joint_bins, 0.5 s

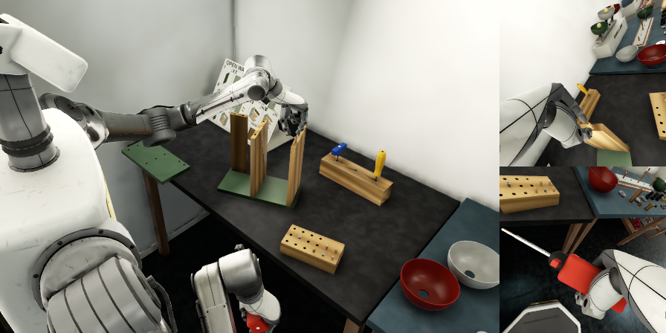R joints 15 27 -63 127 11 -110 107, 372 -85 827, -30 25 -92, 76 -52 -39, 0, tips 17 40 129, 23 57 132, 6 49 130, -11 57 129. L joints 42 40 -20 97 46 -80 14, 741 283 1071, 4 -1 -100, -93 36 -4, 5, tips 16 -35 134, 17 -66 136, 7 -47 79, -10 -43 71. Torso joints 821. Base. Camera 96 -550 1736, 40 68 -61, 87 -50 0

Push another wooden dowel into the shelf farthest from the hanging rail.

128 128 128 128 128 128 128 0 128 128 128 128 128 128 128 128 128 128 128 128 130 129 127 127 130 123 129 12 128 128 128 128 128 128 128 128 129 128 128 128 128 128 128 128
